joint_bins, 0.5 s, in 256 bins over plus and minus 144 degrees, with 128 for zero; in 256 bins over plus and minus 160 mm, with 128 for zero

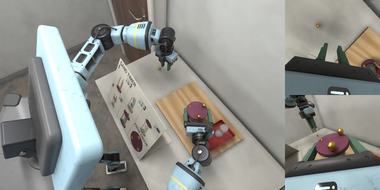R joints 83 -1 -56 57 -67 38 112, 613 188 133, 16 98 -14, 99 -17 -1, 95. L joints 121 68 -95 86 -88 91 -119, 512 483 124, -1 0 -100, 69 -73 0, 31. Torso joints 422. Base. Camera 402 -124 886, -4 50 -86, 99 -9 -10

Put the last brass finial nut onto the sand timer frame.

128 128 128 128 128 128 128 195 122 133 127 122 127 122 134 73 128 128 128 128
